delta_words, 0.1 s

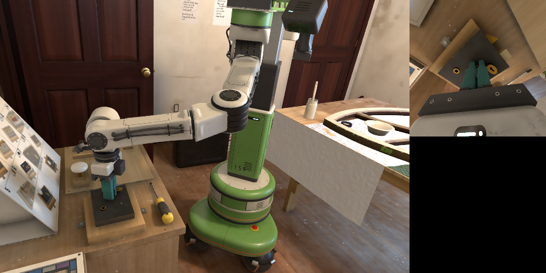R -238 531 672, 0 100 0, 13 0 99, 8. Base. Camera 592, 4 43 90, 100 -8 0

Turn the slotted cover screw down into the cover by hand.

R right 0 cw 3 close 8 B500500500
